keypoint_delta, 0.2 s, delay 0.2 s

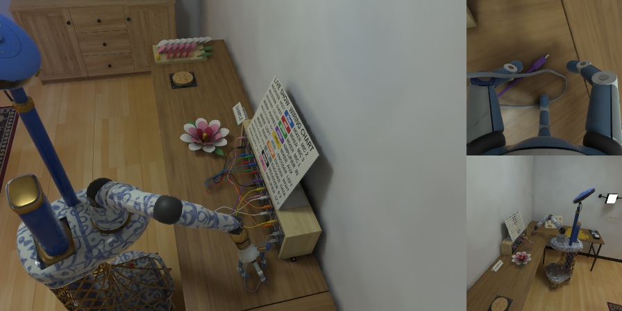R 177 1394 618, 43 80 -41, -59 -10 -80, 80, tips 0 -47 147, 42 24 147, -41 24 146. Base. Camera 1430, 4 74 67, 100 -5 0

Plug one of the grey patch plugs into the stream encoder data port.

R521490506464507464504501517t500518486i485491486m516491486 B500500500
